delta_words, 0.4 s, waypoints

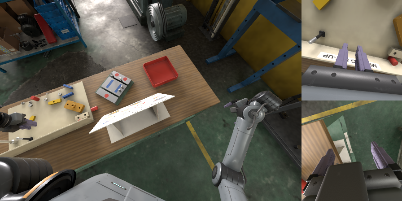R 475 647 168, 0 100 0, 35 0 -93, 94. L -666 641 101, 0 100 0, 87 0 50, 22. Base. Camera 772, 0 93 36, 100 0 0

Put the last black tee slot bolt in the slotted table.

R up 1 tipaway 0 L left 91 up 3 near 66 cw 4 B500500500
